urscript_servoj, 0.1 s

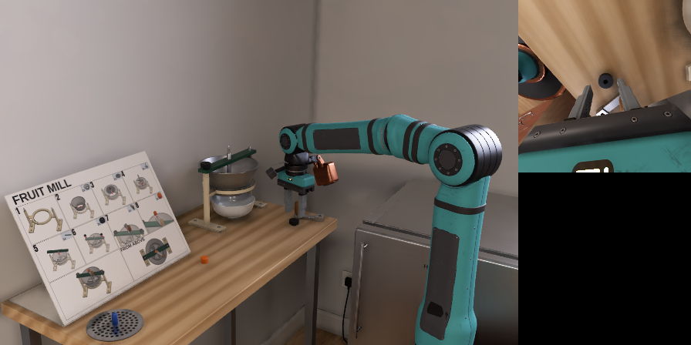R joints 45 -5 109 0 76 85, 440 -377 47, 0 0 -100, 76 -64 0, 45. Camera 319 1207 689, 14 -94 -31, -99 -15 1
servoj([0.7815, -0.0958, 1.9016, -0.0018, 1.3325, 1.4900])
rq_move(150)

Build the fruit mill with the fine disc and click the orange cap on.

servoj([0.7822, -0.0857, 1.9312, -0.0021, 1.2928, 1.4898])
